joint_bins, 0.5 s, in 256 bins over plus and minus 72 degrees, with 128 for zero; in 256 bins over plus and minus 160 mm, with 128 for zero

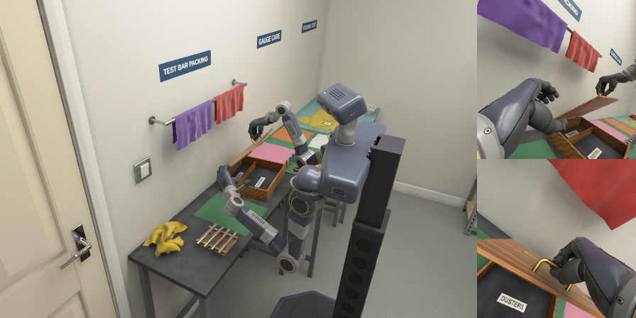R joints 37 58 -20 97 36 -102 -1, 559 -309 1078, 16 2 -99, 98 11 16, 0, tips 15 40 124, 20 50 124, 4 49 123, -13 49 122, -29 53 110. L joints -8 10 6 104 76 -49 -13, 506 -7 1034, 18 -94 -29, -83 1 -56, 50, tips 15 -16 124, 21 -82 125, 4 -81 125, -12 -81 121, -28 -84 110. Torso joints 557. Base. Camera -173 1129 1831, 44 -76 -48, -86 -50 1

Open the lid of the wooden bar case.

126 133 128 121 128 127 128 0 128 128 128 128 128 128 128 127 128 128 128 128 129 127 127 116 135 126 107 171 143 91 97 129 117 126 128 136 128 128 133 128 128 131 128 128 131 128 128 128 128 128
